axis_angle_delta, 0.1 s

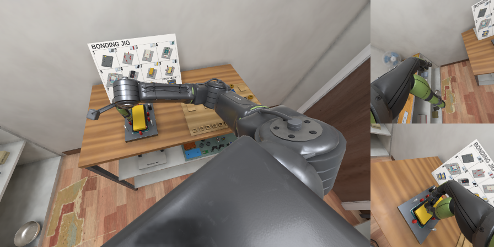R 498 -49 123, 0 0 -100, 99 10 0, 9, tips 15 35 124, 23 59 125, 6 59 126, -10 43 56, -22 42 51. L 402 371 477, 0 0 -100, -100 0 0, 96, tips 15 12 123, 21 -106 124, 4 -106 125, -13 -107 122, -28 -104 102. Base. Head -37 56. Camera 80 -40 581, 45 -33 -83, -60 -80 0

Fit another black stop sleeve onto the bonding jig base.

right position: 0.8 3.1 -0.6; rotation: 0.16 -0.11 0.98 2.0; gripper: 0.0; thumb: 0.1 1.4 -0.5; index: -0.1 -0.7 -0.2; middle: 0.0 -0.7 -0.3; ring: 0.0 0.0 0.0; little: 0.1 -0.1 0.0
left position: 0.0 0.0 0.0
base: 0.0 0.0 0.0
